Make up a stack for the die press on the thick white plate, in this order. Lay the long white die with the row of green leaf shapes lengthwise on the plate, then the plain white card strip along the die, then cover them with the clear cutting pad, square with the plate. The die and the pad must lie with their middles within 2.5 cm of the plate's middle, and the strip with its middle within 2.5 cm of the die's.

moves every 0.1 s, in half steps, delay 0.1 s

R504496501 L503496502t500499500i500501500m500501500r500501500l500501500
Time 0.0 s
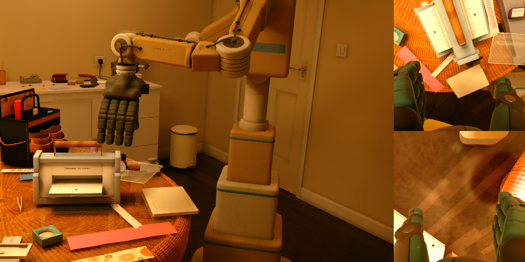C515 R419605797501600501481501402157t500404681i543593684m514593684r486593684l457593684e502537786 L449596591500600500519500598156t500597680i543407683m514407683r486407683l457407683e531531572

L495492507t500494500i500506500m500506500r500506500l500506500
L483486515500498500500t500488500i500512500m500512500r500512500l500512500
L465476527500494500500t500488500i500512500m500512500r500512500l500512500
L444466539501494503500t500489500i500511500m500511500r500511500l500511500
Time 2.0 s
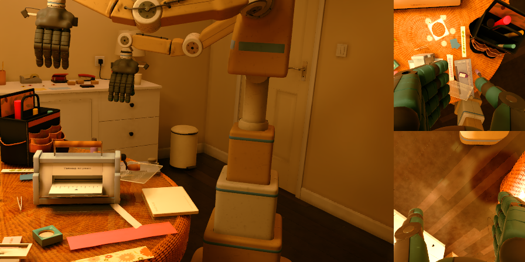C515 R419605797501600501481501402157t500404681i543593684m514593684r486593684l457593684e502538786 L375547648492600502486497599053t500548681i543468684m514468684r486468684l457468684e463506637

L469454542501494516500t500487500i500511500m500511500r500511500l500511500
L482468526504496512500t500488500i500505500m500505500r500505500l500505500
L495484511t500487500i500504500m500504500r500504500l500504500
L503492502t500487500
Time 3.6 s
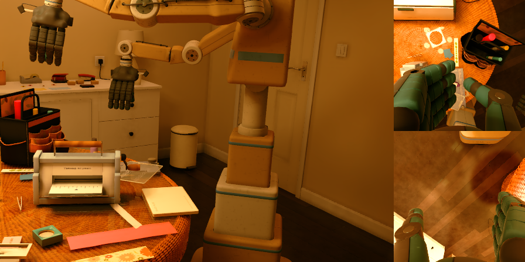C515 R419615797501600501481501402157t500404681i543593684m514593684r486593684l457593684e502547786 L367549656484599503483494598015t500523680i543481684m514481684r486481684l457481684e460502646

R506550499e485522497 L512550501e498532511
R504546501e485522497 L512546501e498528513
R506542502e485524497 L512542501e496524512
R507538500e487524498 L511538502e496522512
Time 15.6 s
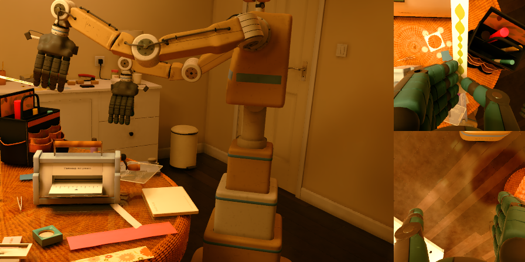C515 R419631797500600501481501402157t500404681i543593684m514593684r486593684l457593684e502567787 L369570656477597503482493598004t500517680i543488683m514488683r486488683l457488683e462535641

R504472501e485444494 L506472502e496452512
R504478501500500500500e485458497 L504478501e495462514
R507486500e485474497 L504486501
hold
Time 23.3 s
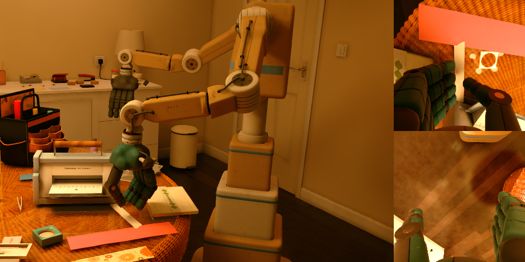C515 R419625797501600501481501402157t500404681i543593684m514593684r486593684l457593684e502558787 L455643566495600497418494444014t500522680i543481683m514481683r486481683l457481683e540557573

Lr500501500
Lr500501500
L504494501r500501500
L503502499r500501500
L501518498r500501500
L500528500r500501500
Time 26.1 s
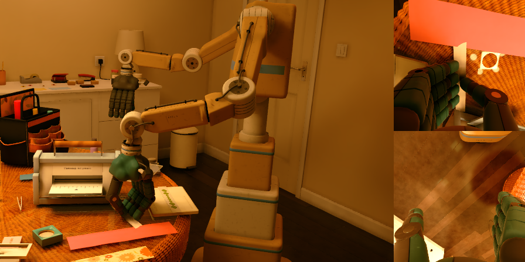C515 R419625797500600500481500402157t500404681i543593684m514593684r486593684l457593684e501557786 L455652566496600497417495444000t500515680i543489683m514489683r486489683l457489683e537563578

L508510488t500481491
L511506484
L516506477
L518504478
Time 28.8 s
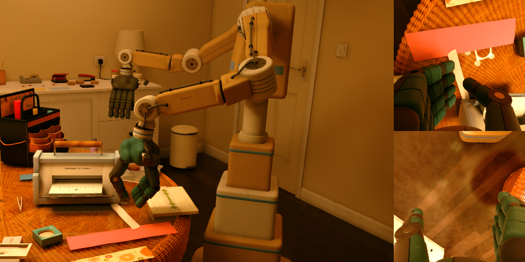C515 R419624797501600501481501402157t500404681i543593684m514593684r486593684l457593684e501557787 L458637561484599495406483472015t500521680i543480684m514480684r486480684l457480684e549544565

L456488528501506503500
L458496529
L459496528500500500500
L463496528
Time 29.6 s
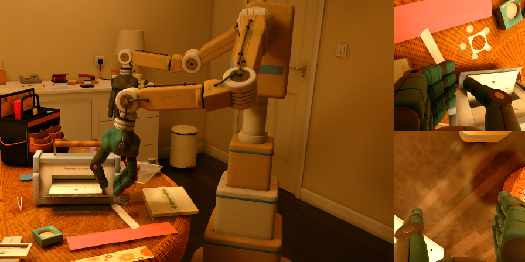C515 R419625797500600501481501402157t500404681i543593684m514593684r486593684l457593684e502558787 L441633573480598497403480484014t500521680i543481683m514481683r486481683l457481683e537555572

L493496541
L491496548
R502498504 L488494545l500501500
L488494545
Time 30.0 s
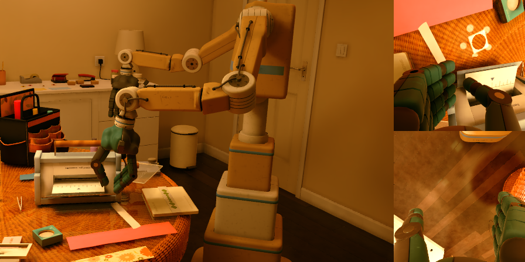C515 R419624797501600501481501402157t500404681i543593684m514593684r486593684l457593684e501557787 L441633577481598496403480485015t500521680i543480683m514480683r486480683l457480683e536558574

L489496544l500502500
L501496527
L516496501l500503500
L532496478
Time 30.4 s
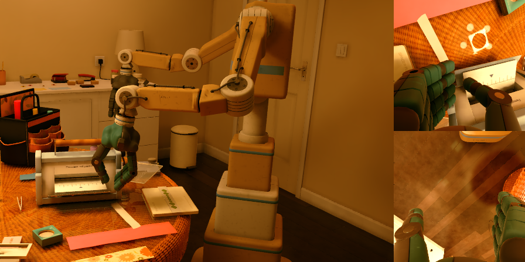C515 R419624797501600501481501402157t500404681i543593684m514593684r486593684l457593684e501557787 L440633582481598496403480485015t500521680i543480684m514480684r486480684l457480684e536560576

L546494461
R508496498 L550498452l500501500
L546502454501494498500
L534510465502484494500
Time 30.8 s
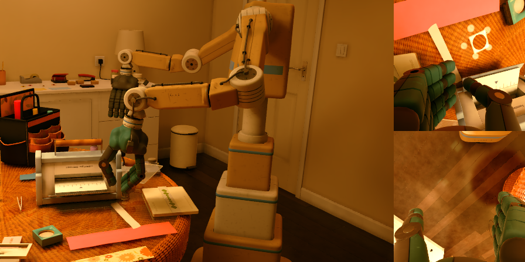C515 R419625797500600500481500402157t500404681i543593684m514593684r486593684l457593684e502558787 L447633577480598496403480484014t500521680i543481683m514481683r486481683l457481683e543552569

L517522483504472491500
L505530496505464486500
L503530499503462485500
L503524502504468488500
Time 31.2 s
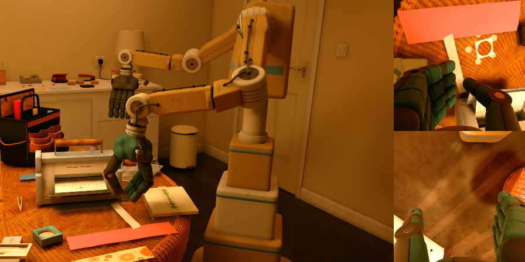C515 R419625797501600501481501402157t500404681i543593684m514593684r486593684l457593684e501557787 L453639570487599497407487465014t500521680i543481683m514481683r486481683l457481683e543554571

R504496501 L503516502501478491500
L502508501501488496500
L502500501
R504496501
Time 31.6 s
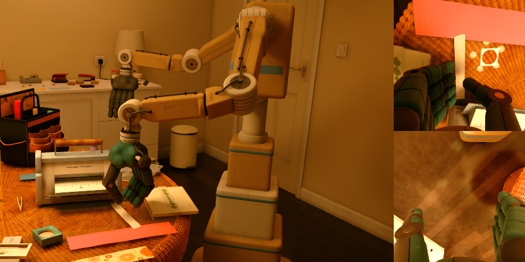C515 R419625797500600501481501402157t500404681i543593684m514593684r486593684l457593684e502558787 L453643570495600497415494448014t500521680i543481683m514481683r486481683l457481683e538559575

hold
hold
L503510495
L504524491
L503530492
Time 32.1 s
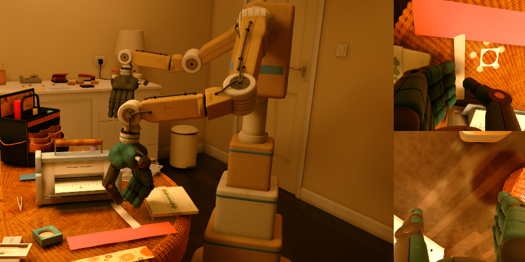C515 R419625797500600501481501402157t500404681i543593684m514593684r486593684l457593684e501557787 L453645570495600497415494448014t500521680i543481683m514481683r486481683l457481683e538560575

L502528497
L503524499
L502520501
L503520502
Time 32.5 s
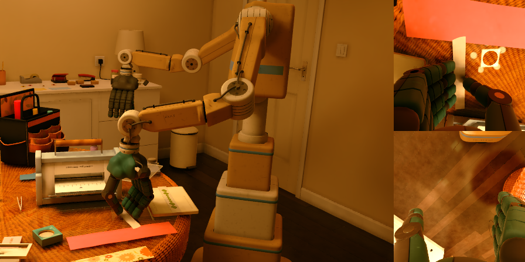C515 R419625797500600501481501402157t500404681i543593684m514593684r486593684l457593684e501557787 L453652568495600497415495448014t500521680i543481683m514481683r486481683l457481683e537564578

L503528502t500498501i500502501m500502501r500502501l500502501
L502530501t500496500i500503501m500503501r500503501l500503501
Lt500495500
Lt500494500i500503501m500503501r500503501l500503501
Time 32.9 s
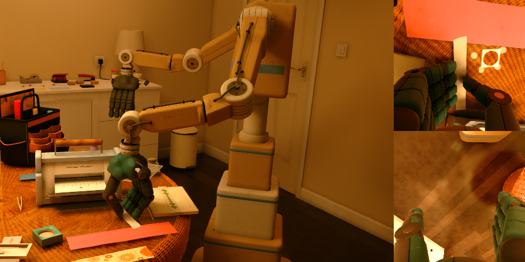C515 R419625797500600500481500402157t500404681i543593684m514593684r486593684l457593684e501557786 L453652569496600497414495448011t500521681i543484683m514484683r486484683l457484683e536564579

Lt500495500i500503501m500503501r500503501l500503501
Lt500495500i500503501m500503501r500503501l500503501
Lt500495500i500504501m500504501r500504501l500504501
Lt500495499i500504500m500504500r500504500l500504500
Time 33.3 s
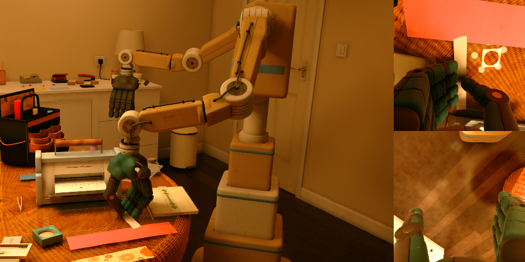C515 R419625797500600500481500402157t500404681i543593684m514593684r486593684l457593684e501556786 L453652569496600498414495449004t500517681i543487683m514487683r486487683l457487683e535564580

Lt500495500i500504500m500504500r500504500l500504500
Lt500497499i500501500m500501500r500501500l500501500
Lt500491496i500503499m500503499r500503499l500503499
Lt500486493i500505498m500505498r500505498l500505498
Lt500484492i500506497m500506497r500506497l500506497
Li500506498l500506498
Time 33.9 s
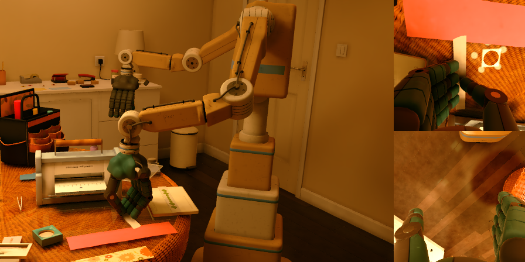C515 R419625797500600500481500402157t500404681i543593684m514593684r486593684l457593684e501556786 L453652569496600498414495449000t500515680i543489683m514489683r486489683l457489683e535564580

Lt500484493m500506498r500506498
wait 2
Lt500488495i500505499m500505499r500505499l500505499
Lt500490496i500504499m500504499r500504499l500504499
Lt500492497i500503499m500503499r500503499l500503499
L501528498t500493498
L501524498t500494498i500502500m500502500r500502500l500502500
L501518498t500495498
R502496497 L501512498
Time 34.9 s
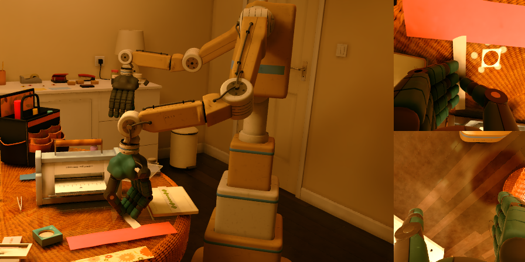C515 R419625797500600500481500402157t500404681i543593684m514593684r486593684l457593684e501557786 L453652569496600498414495449000t500514680i543488683m514488683r486488683l457488683e535564579

L499506497
L501500498t500496499
L501496498
L503488499
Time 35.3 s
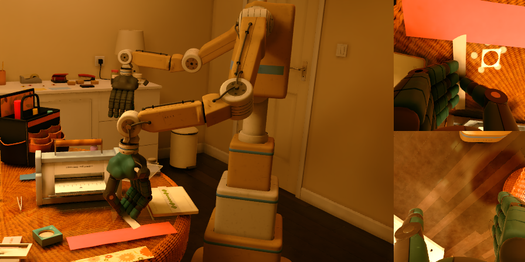C515 R419625797501600501481501402157t500404681i543593684m514593684r486593684l457593684e501557786 L453652569496600498415495448000t500514680i543488683m514488683r486488683l457488683e536564579

L504478501
L506464502
L503452502
L502446501i500501500m500501500r500501500l500501500
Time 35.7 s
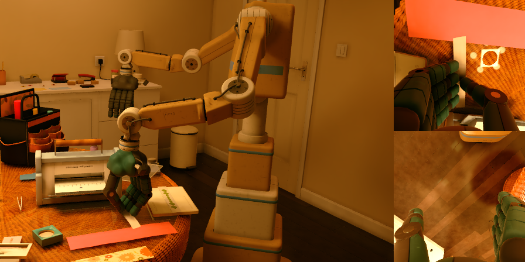C515 R419624797501600501481501402157t500404681i543593684m514593684r486593684l457593684e501558787 L453648568495600497415494448000t500515680i543489683m514489683r486489683l457489683e538561577

L503448499
L503456499
L502464501
L502478501
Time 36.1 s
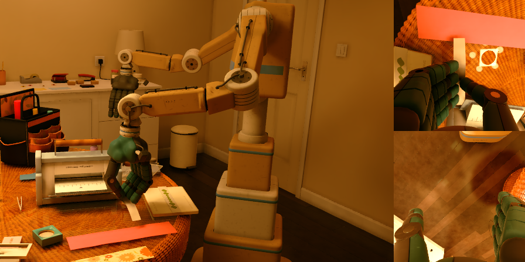C515 R419625797501600501481501402157t500404681i543593684m514593684r486593684l457593684e501557787 L453638568495600497415494448000t500514680i543488684m514488684r486488684l457488684e539554572

hold
hold
hold
hold
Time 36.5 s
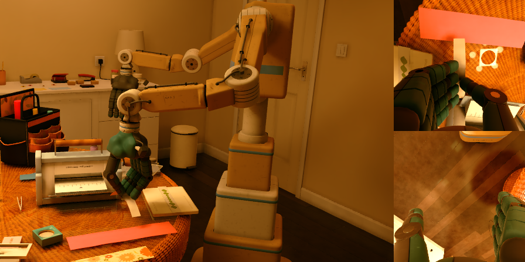C515 R419625797501600501481501402157t500404681i543593684m514593684r486593684l457593684e501557787 L453635568495600497415494448000t500514680i543488684m514488684r486488684l457488684e539552571

L519496504502502497500
L537496506506504492500
L555494519503508492500
L567494537502512497500
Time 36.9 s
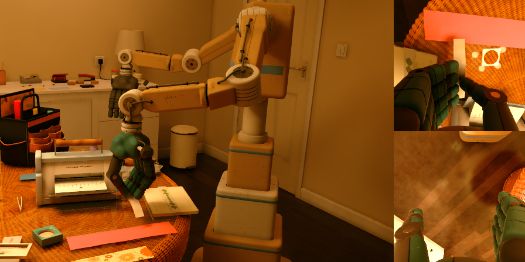C515 R419625797501600501481501402157t500404681i543593684m514593684r486593684l457593684e502558787 L457635569498600499414498449000t500514680i543488684m514488684r486488684l457488684e540551570

L570496551501514498500
L567498561501514498500
L562498565501514498500
L561498564501514498500
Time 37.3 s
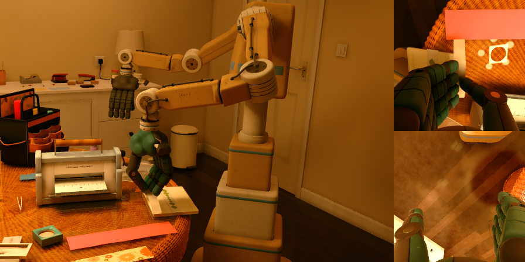C515 R419625797501600501481501402157t500404681i543593684m514593684r486593684l457593684e501557787 L471635580500600500409500458000t500514680i543488684m514488684r486488684l457488684e551547566

L562498562502514501500
L560502558501514503500
L545514543501510503500
L529526528501506503500
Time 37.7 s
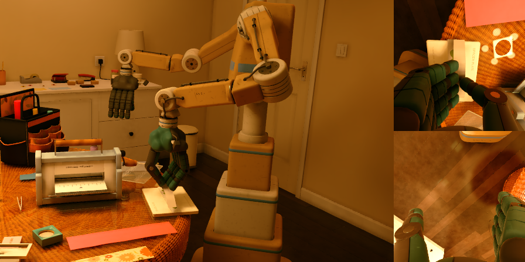C515 R419625797501600501481501402157t500404681i543593684m514593684r486593684l457593684e501557786 L484636593498600499405498469000t500514680i543488684m514488684r486488684l457488684e561547567

L514536515
L505540506
L502536504500500500500
L503528502
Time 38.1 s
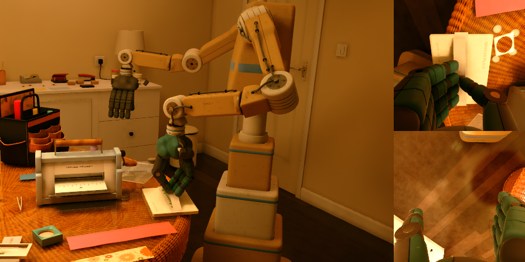C515 R419625797501600501481501402157t500404681i543593684m514593684r486593684l457593684e501557786 L487644597497600500404497471000t500514680i543488684m514488684r486488684l457488684e566557573

L503514502
hold
L503496499
hold
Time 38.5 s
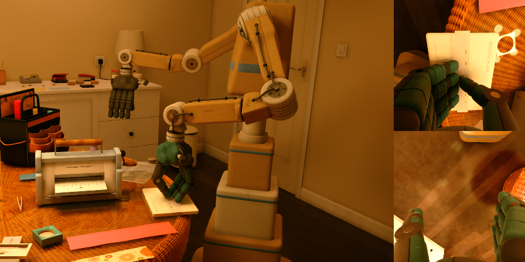C515 R419625797500600501481501402157t500404681i543593684m514593684r486593684l457593684e501557786 L487648597497600500404497471000t500514680i543488684m514488684r486488684l457488684e568562576

hold
hold
L500496500
L499496502499500502500
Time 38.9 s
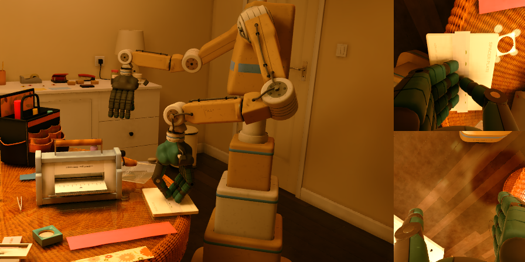C515 R419625797501600501481501402157t500404681i543593684m514593684r486593684l457593684e501557786 L488649597497600500404497471000t500514680i543488684m514488684r486488684l457488684e568562576

hold
hold
hold
Lt500498499i500500499m500500499r500501499l500500499
Lt500504500i500496500m500496500r500496500l500496500
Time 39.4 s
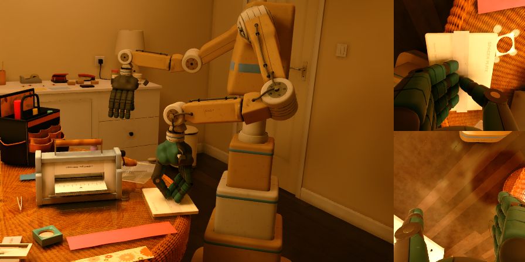C515 R419625797500600501481501402157t500404681i543593684m514593684r486593684l457593684e501557786 L487648597497600499404497471000t500514680i543488684m514488684r486488684l457488684e568562577

Lt500509500i500491500m500491500r500493500l500491500
Lt500511500i500490500m500490500r500490500l500490500
hold
Lt500506500
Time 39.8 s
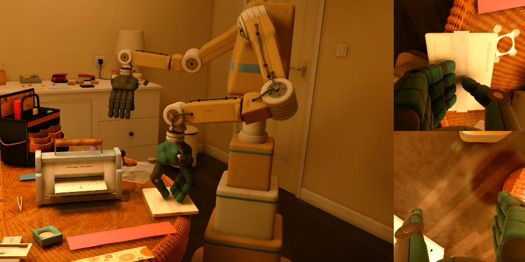C515 R419625797500600501481501402157t500404681i543593684m514593684r486593684l457593684e501557786 L487648597497600499404497471014t500521680i543480684m514480684r486480684l457480684e568562577

hold
hold
L502488501t500506500i500495500m500495500r500495500l500495500
L502472501t500511500i500490500m500490500r500490500l500490500
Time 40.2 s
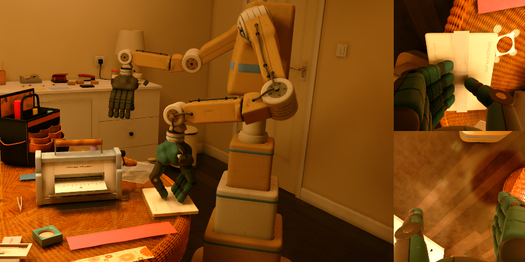C515 R419625797501600501481501402157t500404681i543593684m514593684r486593684l457593684e501557786 L487648597497600499404497471021t500525680i543478684m514478684r486478684l457478684e568562577

L495462511501486498500t500516500i500485500m500485500r500485500l500485500
L485462529501464496500t500519500i500483500m500483500r500483500l500483500
L474470545502446494500t500520500i500482500m500482500r500482500l500482500
L467480555502432494500t500521500i500481500m500481500r500481500l500481500
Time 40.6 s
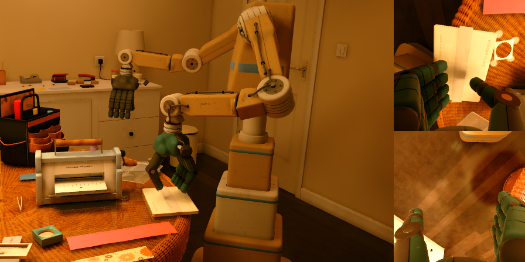C515 R419625797500600501481501402157t500404681i543593684m514593684r486593684l457593684e501557786 L485641601499600499411499454052t500539681i543462684m514462684r486462684l457462684e564560574

L465488561502426497500t500522500i500480500m500480500r500480500l500480500
L464494563500424500500t500522500i500480500m500480500r500480500l500480500
L464496563500424500500t500522500i500481500m500481500r500481500l500481500
L464496563500424500500t500518500i500485500m500485500r500485500l500485500
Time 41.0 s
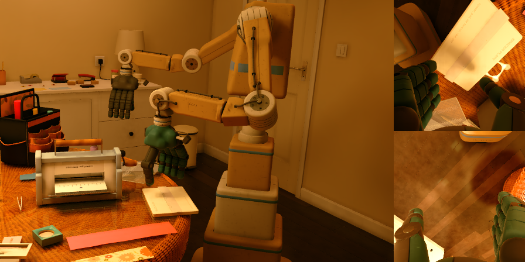C515 R419625797500600501481501402157t500404681i543593684m514593684r486593684l457593684e501557786 L476640614500600501451501413096t500561681i543439684m514439684r486439684l457439684e556573585

L464496563500424500500t500512499
L464494563500424500500t500507499
L464494563498424499500
L467494562498424499500
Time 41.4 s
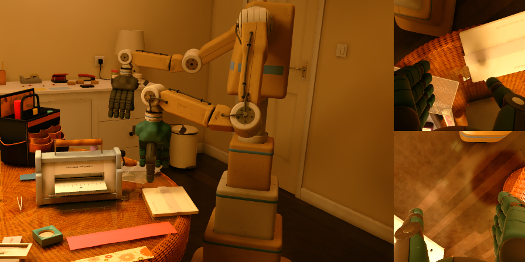C515 R419625797500600501481501402157t500404681i543593684m514593684r486593684l457593684e501558786 L467639628500600501508501400121t500575681i543427684m514427684r486427684l457427684e547585600

L466494564500424500500
L466494564500426500500
L467496562500426500500
L467496562500426500500
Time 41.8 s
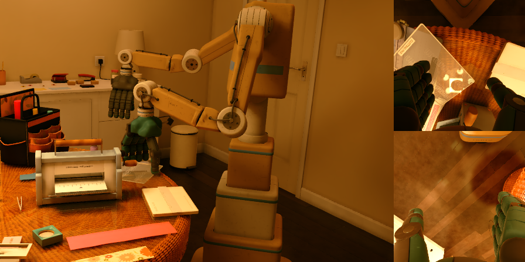C515 R419625797500600501481501402157t500404681i543593684m514593684r486593684l457593684e502558786 L459639642500600501563500422122t500576680i543427684m514427684r486427684l457427684e538592617

L467494558500430500500
L471494553499438502500
L479494541499452502500
L488494528500468500500
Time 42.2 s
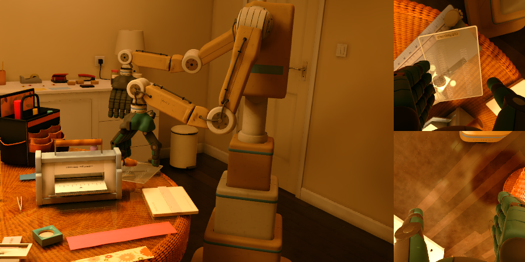C515 R419625797500600501481501402157t500404681i543593684m514593684r486593684l457593684e502558786 L451639654500600500593500463122t500576680i543427684m514427684r486427684l457427684e530594632

L494496515500482500500
hold
hold
hold
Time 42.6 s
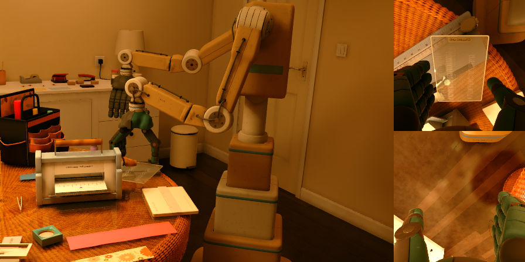C515 R419625797501600501481501402157t500404681i543593684m514593684r486593684l457593684e502558786 L450638657501600500597499475122t500576680i543427684m514427684r486427684l457427684e528594636

hold
L501514498
L501530496
L503538495
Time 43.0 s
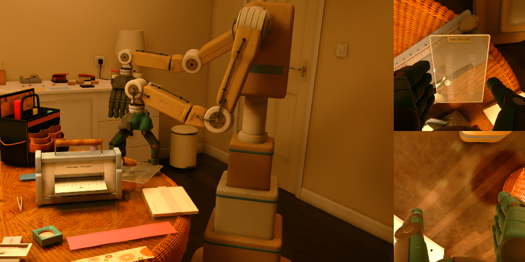C515 R419625797500600500481501402157t500404681i543593684m514593684r486593684l457593684e502558786 L450641656501600500597499474123t500576680i543427684m514427684r486427684l457427684e528594636

L502534497
L503528499
L502520501
L502510501
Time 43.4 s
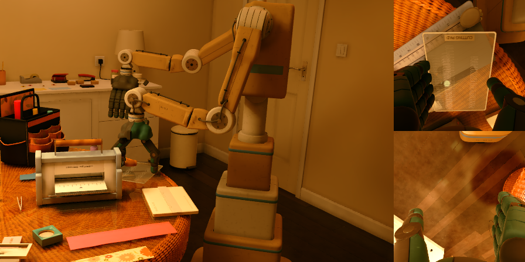C515 R419625797500600501481501402157t500404681i543593684m514593684r486593684l457593684e502558786 L450649656501600500597499474123t500576680i543427684m514427684r486427684l457427684e530594637

hold
Lt500494500i500504500m500504500r500504500l500504500
Lt500489500i500510500m500510500r500510500l500510500
Lt500488500i500511500m500511500r500511500l500511500
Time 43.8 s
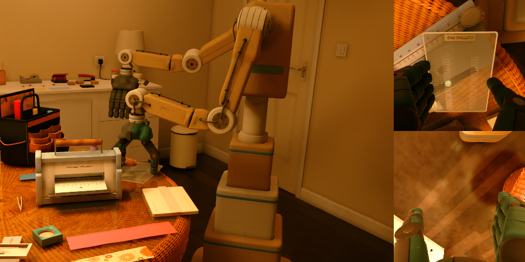C515 R419625797500600500481501402157t500404681i543593684m514593684r486593684l457593684e501557786 L449649656499600500597501474120t500575680i543428684m514428684r486428684l457428684e530594637

Lt500487500i500511500m500511500r500511500l500511500
L508504498t500498501i500511500m500511500r500511500l500511500
Lt500500501i500512500m500512500r500512500l500503500
Li500512500m500499500r500499500l500499500
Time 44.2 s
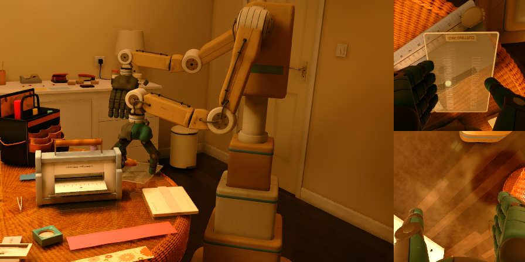C515 R419625797500600500481501402157t500404681i543593684m514593684r486593684l457593684e501558786 L449649656499600500597501474108t500571680i543437683m514437683r486437683l457437683e531595637

Lt500494501i500501500m500501500r500501500l500501500
Lt500484501i500503500m500503500r500503500l500503500
Lt500477500i500507500m500507500r500507500l500507500
L506500499t500474500i500508500m500508500r500508500l500508500
L503490499
L503478499
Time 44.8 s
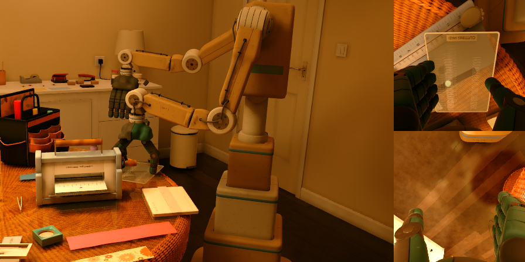C515 R419625797500600500481501402157t500404681i543593684m514593684r486593684l457593684e501558786 L450649656500600500597500474108t500571680i543437683m514437683r486437683l457437683e531595637

L503468499
L503466499
L502468501
L502476501
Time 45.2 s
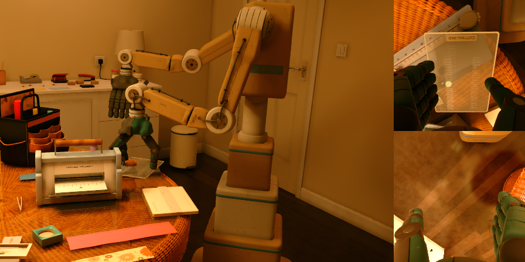C515 R419625797501600501481501402157t500404681i543593684m514593684r486593684l457593684e502558786 L450643656500600500597500474108t500571680i543437683m514437683r486437683l457437683e530594636

L500488500
hold
L503496499
hold
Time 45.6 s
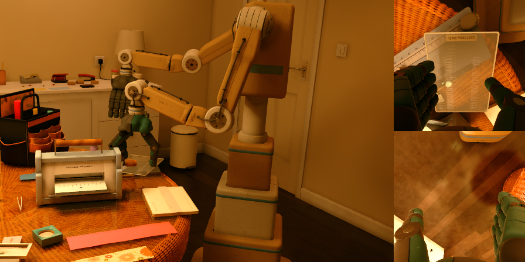C515 R419625797501600501481501402157t500404681i543593684m514593684r486593684l457593684e502558786 L450641656500600500597500474108t500571680i543437683m514437683r486437683l457437683e528594636

L511496498
L525494493500498500500
L546492486500496500500
L569492477500494500500
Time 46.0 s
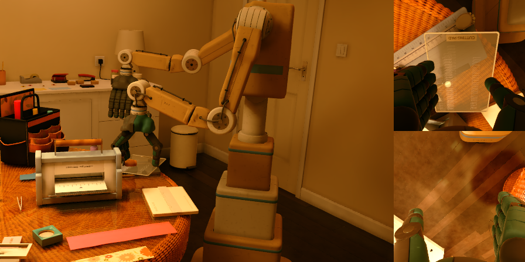C515 R419625797501600500481501402157t500404681i543593684m514593684r486593684l457593684e502558786 L453641655500600500597500475108t500571680i543437683m514437683r486437683l457437683e531594635

L587490465502492501500
L598490453502488501500
L590494436500484500500
L570500417499480497500
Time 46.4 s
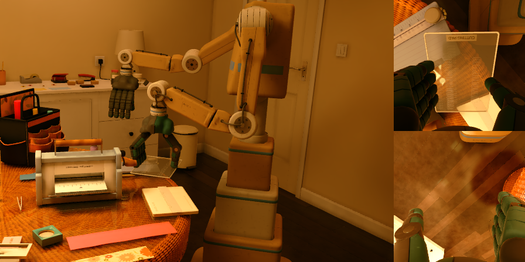C515 R419625797501600500481500402157t500404681i543593684m514593684r486593684l457593684e502558786 L473639646498600501599502483108t500571680i543437683m514437683r486437683l457437683e549596628

L547504404499476497500
L528508396499474497500
L516508392499472497500
L510508390499472497500
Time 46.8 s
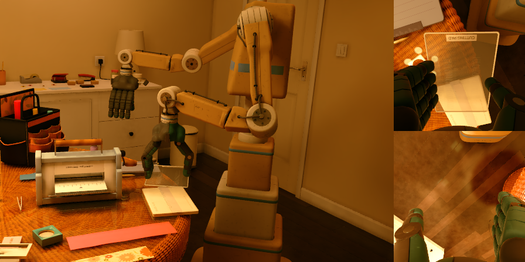C515 R419625797501600500481501402157t500404681i543593684m514593684r486593684l457593684e501557786 L482641625500600500600500501108t500571680i543437683m514437683r486437683l457437683e560585602

L508506396500472500500
L508506404499474502500
L507508420499478502500
L504514445499484502500
